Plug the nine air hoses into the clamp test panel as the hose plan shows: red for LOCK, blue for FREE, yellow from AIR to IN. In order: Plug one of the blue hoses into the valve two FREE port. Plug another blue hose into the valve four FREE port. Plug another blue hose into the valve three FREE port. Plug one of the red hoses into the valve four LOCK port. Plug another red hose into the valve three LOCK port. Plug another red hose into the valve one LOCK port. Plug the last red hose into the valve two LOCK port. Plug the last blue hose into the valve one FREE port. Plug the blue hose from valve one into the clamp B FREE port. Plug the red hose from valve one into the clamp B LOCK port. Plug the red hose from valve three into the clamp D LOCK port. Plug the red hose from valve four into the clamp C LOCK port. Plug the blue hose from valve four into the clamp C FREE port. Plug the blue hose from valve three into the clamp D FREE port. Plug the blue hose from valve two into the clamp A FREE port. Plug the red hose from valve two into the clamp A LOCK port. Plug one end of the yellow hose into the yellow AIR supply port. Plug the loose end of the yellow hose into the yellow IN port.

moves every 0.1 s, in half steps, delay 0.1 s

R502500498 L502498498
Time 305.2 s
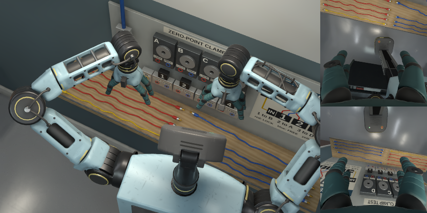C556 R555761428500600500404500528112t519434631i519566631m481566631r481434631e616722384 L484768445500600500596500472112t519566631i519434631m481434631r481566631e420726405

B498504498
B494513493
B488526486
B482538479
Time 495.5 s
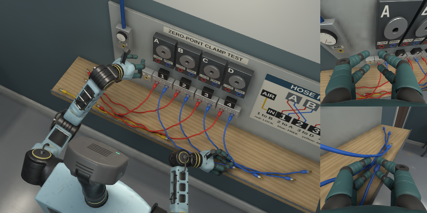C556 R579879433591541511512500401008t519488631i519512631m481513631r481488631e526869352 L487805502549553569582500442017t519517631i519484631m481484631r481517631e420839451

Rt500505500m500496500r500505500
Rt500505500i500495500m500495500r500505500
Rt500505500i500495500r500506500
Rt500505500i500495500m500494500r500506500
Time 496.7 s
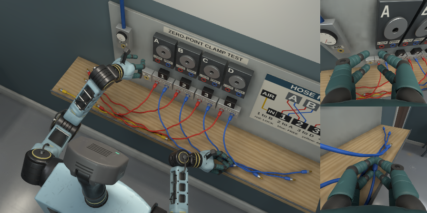C556 R579879433591540511512500401000t519498631i519507632m481510633r481493633e526869352 L487805502549553569582500442017t519517631i519484631m481484631r481517631e420839451

R498498496501500497500
R496494496502500495500
R487486495502500490500
R471480496502500490500
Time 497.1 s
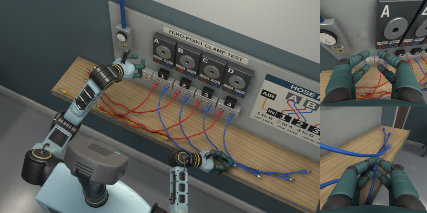C556 R579879433591539511512500401000t519498631i519507632m481510633r481493632e526869351 L488805503549553569582500442017t519517631i519484631m481484631r481517631e420839451

R448478499500500491500
R430478503500498496500
R420470506499496498500
R419456511501490502500
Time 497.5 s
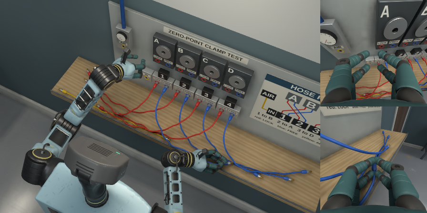C556 R570875434593535512513500401000t519498631i519507632m481510633r481493632e523869351 L488805502549553569582500442017t519517631i519484631m481484631r481517631e420839451

R425434519500482504500e481498516
R435416530500476504500e490496525
R443404546499468503500
R450400561500464500500
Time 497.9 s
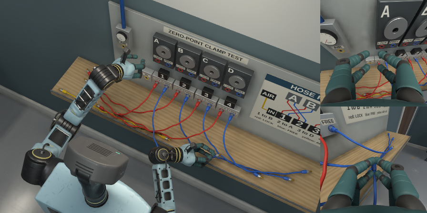C556 R558865438591537521522500403000t519498631i519507632m481510633r481493632e519869353 L487805502549553569582500442017t519517631i519484631m481484631r481517631e420839451

R452400569500462500500
R455400571502462499500
R454400574502460499500e501476564
R454398574502460499500e503472568
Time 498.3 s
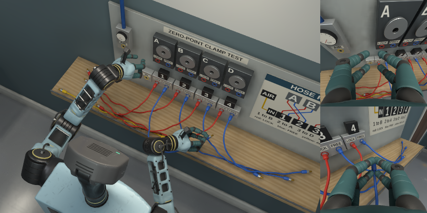C556 R550849449584537539542500409000t519498631i519507632m481510633r481493632e518867362 L487805503549553569582500442017t519517631i519484631m481484631r481517631e420839451

R454398574501460497500e510466573
R454398574502460499500e520460577
R454398574502460499500e523454578
R454400574500460500500e512448579
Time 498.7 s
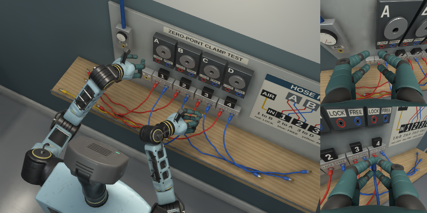C556 R542832462574537557561500421000t519498631i519507632m481510633r481493632e519862373 L487805503549553569582500442017t519517631i519484631m481484631r481517631e420839451

R452404573497464504500e497442580
R453412572496468504500e505436578
R460428571496472504500e515434571
R470448566497476504500e526440556
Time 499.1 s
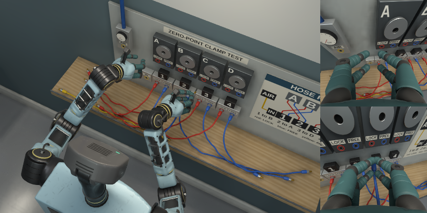C556 R534817475561539569575499434000t519498631i519507632m481510632r481493632e520853387 L487805503549553569582500442017t519517631i519484631m481484631r481517631e420839451

R485472550497482504500e527456536
R495488534e523472520
hold
hold
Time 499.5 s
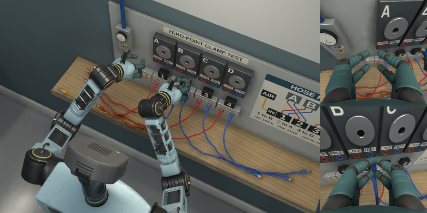C556 R531812484554541573581499441000t519498631i519507632m481509632r481493632e524845394 L487805503549553569582500442017t519517631i519484631m481484631r481517631e420839451

hold
hold
hold
R501498497
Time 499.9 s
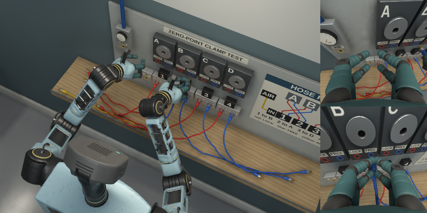C556 R531813484554541574581500441000t519498631i519507632m481509632r481493632e525844395 L487805503549553569582500442017t519517631i519484631m481484631r481517631e420839451

hold
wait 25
R505498506500488500500
R512498514500480500500
R513500518500480500500
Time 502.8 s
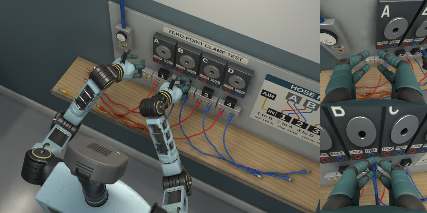C556 R531812485552541575583500444000t519498631i519507632m481509632r481493632e525844394 L487805503549553569582500442017t519517631i519484631m481484631r481517631e420839451

R512500514
R508500512
R507498510
R504498509
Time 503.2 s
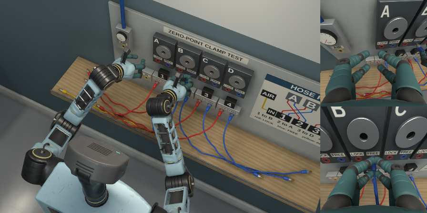C556 R533813488546541579586500449000t519498631i519507632m481509632r481493632e527844394 L488805503549553569582500442017t519517631i519484631m481484631r481517631e420839451

R506498508
hold
hold
hold
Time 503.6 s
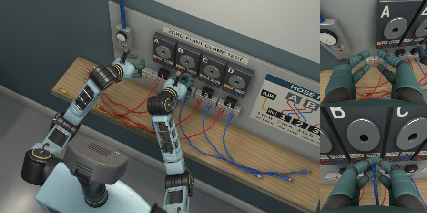C556 R534812489546541579586500450000t519498631i519507632m481509632r481493632e527843395 L487805502549553569582500442017t519517631i519484631m481484631r481517631e420839451

hold
R506502508
R512502514
R515502522
R519502524
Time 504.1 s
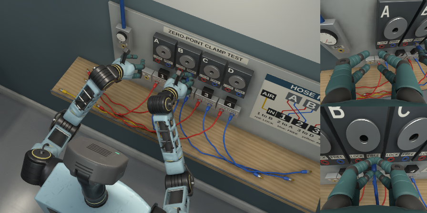C556 R534813490546541579586500450000t519498631i519507632m481509632r481493632e527843395 L487805502549553569582500442017t519517631i519484631m481484631r481517631e420839451

R516502523t500530477i500455460m500455461r500544460
R518504522t500527481i500459466m500458467r500541466
R518506522t500524484i500463472m500463473r500537472
R513506518t500520488i500467478m500467479r500533478
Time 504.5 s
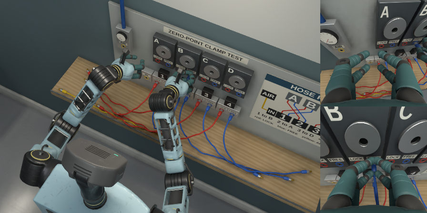C556 R535812492546542578586500450000t519498631i519507632m481509632r481493632e527841396 L487805502549553569582500442017t519517631i519484631m481484631r481517631e420839451

R507502505t500517490i500472483m500472484r500528483
R500502496t500513493i500478488m500478489r500522488
R496500488t500509496i500484492m500484493r500516492e505510493
R495500485t500507497i500487494m500487495r500513494
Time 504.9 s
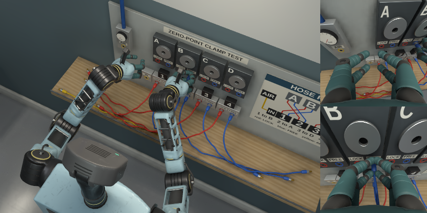C556 R535813492546542579586500450000t519497631i519507633m481510632r481493632e527842396 L487805502549553569582500442017t519517631i519484631m481484631r481517631e420839451

R495498485t500508497i500486494m500486495r500514494
Rt500510496i500485493m500484494r500516493
Rt500511495i500483492m500483493r500517492
R496498493t500511494i500482491m500482491r500519491
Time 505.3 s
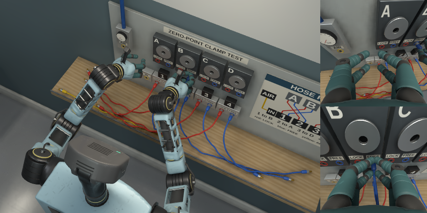C556 R535813491546541579586500450000t519497632i519508633m481510633r481492633e527843395 L488805503549553569582500442017t519517631i519484631m481484631r481517631e420839451

Rt500512494i500480490m500481491r500520490
Rt500513493i500479489m500480489r500521489
Ri500478488m500478489r500522488 L500498496
Rt500514492i500477487m500477488r500524487
Rt500515492i500476486m500476487r500525486
Ri500475485m500475486r500526485
Rt500516491i500473484m500474485r500527484
Rt500517490m500473484r500528483
Rt500518490i500471482m500472483r500529482
Ri500470481m500471482r500530481
Rt500519489i500469480m500470481r500531480
Rt500520488i500468479m500469480r500532479
Ri500467478m500468479r500533478
Rt500521487i500466477m500467478r500534477
Rt500522486i500465476m500466477r500535476
Ri500464475m500465476r500536475
Rt500523485i500464474m500464475r500537474
Rt500524485i500463473m500463474r500538473
Rt500520487i500466476m500466477r500534476 L495502498500498500500
R498498496t500507494i500482488m500481488r500519488 L487512500502496499500
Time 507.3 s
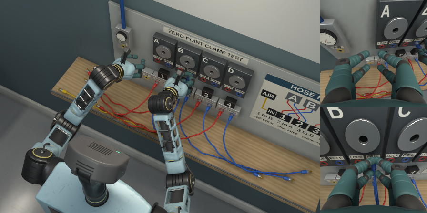C556 R535813491546540579586499450000t519498631i519507633m481509633r481492633e527843395 L488805503549553569582500442017t519517631i519484631m481484631r481517631e420839451

R499498498t500491499i500502497m500500497r500499497 L469528504502494499500
R499496498t500486500i500510498m500507498r500491498 L447550511504492498500
R499496498i500510500m500508499r500490499 L430568517504490498500e425550461
Rm500508500 L418582523505486497500e412556450
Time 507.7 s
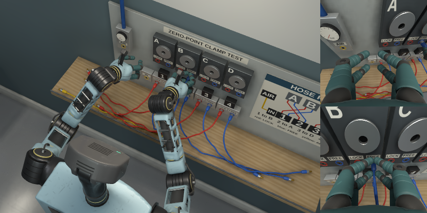C556 R535813491546541579586500450001t519491630i519509630m481511631r481490631e527843395 L484809504548552571583500444017t519517631i519484631m481484631r481517631e416843449

R501496497m500503500r500496500 L412588526505484497500
R501494497 L410592527505484497500
R501486493m500499500r500501500 L410590527505484497500
R501478488 L410590525506484499500
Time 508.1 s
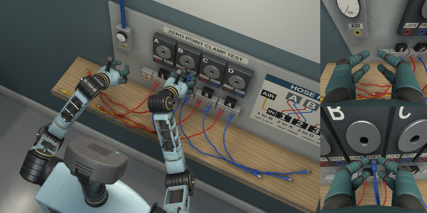C556 R534812491546541579586500450017t519483631i519516631m481518631r481483631e527843395 L470823508543549576587500451017t519517631i519484631m481484631r481517631e401852440

R507472479498498501500 L409590523504484500500
R522472467496494502500 L411590522506484499500
R542474450496490504500 L411590524506484499500e442518424
R565482434494488505500 L411590524506484499500
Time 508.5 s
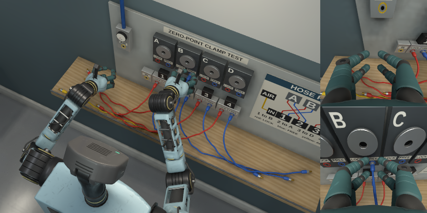C556 R535808489545542579587500451017t519483631i519516631m481517631r481483631e528842396 L455838513537547580591500458017t519517631i519484631m481484631r481517631e389858426

R581486424491484504500e549516473 L411590524506484499500
R591490417489484505500e555514471 L410592525505484497500
R592492416487484504500e556508472 L411590524505484497500
R590492420487484504500e550504475 L416586524504484500500
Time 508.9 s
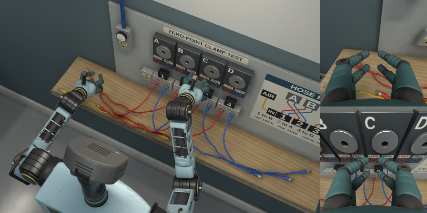C556 R546806478537546581591500458017t519483631i519516631m481517631r481483631e535844392 L440853518531543585594500466017t519517631i519484631m481484631r481517631e382860414

R575494431488486504500e541502480 L427574520504486500500
R558494446493490504500e533500486 L445556514
R538496463495494503500e521498492 L463536507502494499500
hold
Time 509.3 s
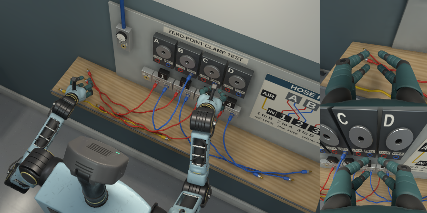C556 R559805467529552580594500466017t519483631i519517631m481517631r481483631e542845388 L427866522525541588596500473017t519517631i519484631m481484631r481517631e379860407

hold
hold
R501500497500500500500
hold
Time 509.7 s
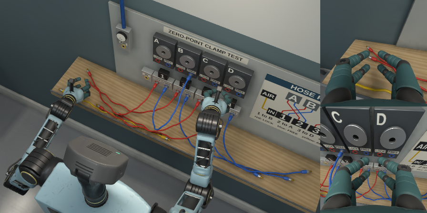C556 R561805464528553580594500467017t519483631i519517631m481517631r481483631e543845388 L425868522523541588597500474017t519517631i519484631m481484631r481517631e379861406

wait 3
L502496499
hold
hold
L501498497
hold
hold
L504510518
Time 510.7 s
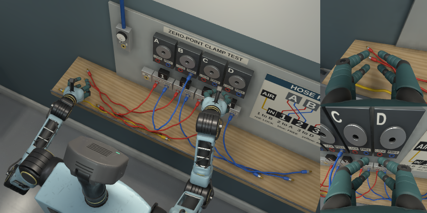C556 R561805464528553580594500467017t519483631i519517631m481517631r481483631e543845388 L425868522523541588597500474017t519517631i519484631m481484631r481517631e379861406

L509520540501502502500
L516532568
L522536585500504500500
L524532589
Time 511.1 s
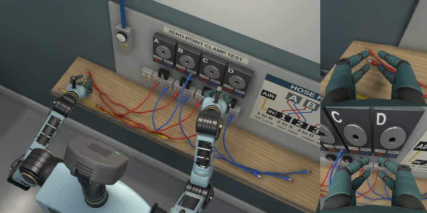C556 R561805464528553580594500467017t519483631i519517631m481517631r481483631e543845388 L427872529524541588596500474017t519517631i519484631m481484631r481517631e381861411

L523524582
L518522558
L511522535
L505522515e508496516
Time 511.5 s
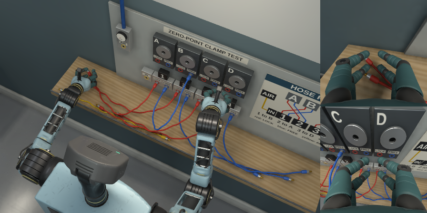C556 R561805465528553580594500467017t519483631i519517631m481517631r481483631e543845388 L430877542525541588596500473017t519517631i519484631m481484631r481517631e387859422

L502518504e502496508
L500512500e500498504
hold
L501504497
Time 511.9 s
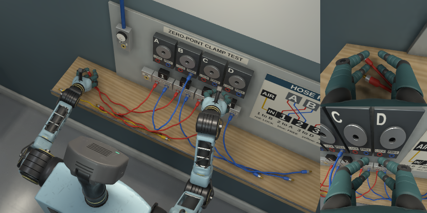C556 R561805464528553580594500467017t519483631i519517631m481517631r481483631e543845388 L430879544525541588596500473017t519517631i519484631m481484631r481517631e388859424

Lt500495500i500504500m500505500r500495500
hold
L501502497500500500500t500495500i500504500
Lt500495500i500504500m500506499r500495500
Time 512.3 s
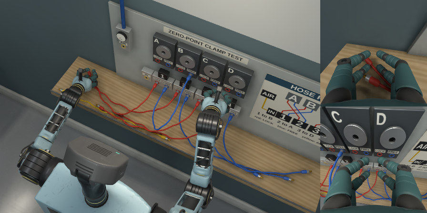C556 R561805464528553580594500467017t519483631i519517631m481517631r481483631e543845388 L430879544525541588596500473010t519513631i519486631m481485632r481514631e388859424

Lt500495500i500504500m500507499r500495500
Lt500495500i500504500r500495500
Lt500495500i500504500m500506499r500494500
Lt500495500i500504500m500507499r500494499
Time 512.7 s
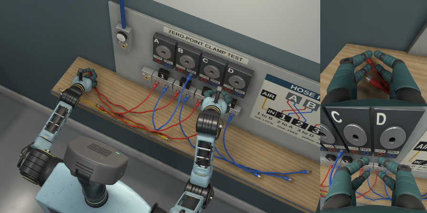C556 R561805464528553580594500467017t519483631i519517631m481517631r481483631e543845388 L431879544525541588596500473000t519507631i519491631m481487632r481511632e388859424

Lt500495500i500504500m500507499r500493499
Lt500495500i500505500m500508499r500493499
Li500506499m500508498r500493499
Li500507499m500504498r500498499
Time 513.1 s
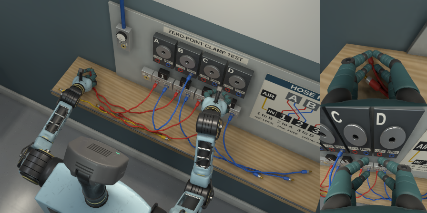C556 R561805464528553580594500467017t519483631i519517631m481517631r481483631e543845388 L431879544525541588596500473000t519504632i519491632m481488633r481509633e388859424

Li500508499
Lt500492497i500510496m500512496r500490496
Lt500482490i500524485m500527486r500475486
Lt500472481i500538470m500541472r500461472
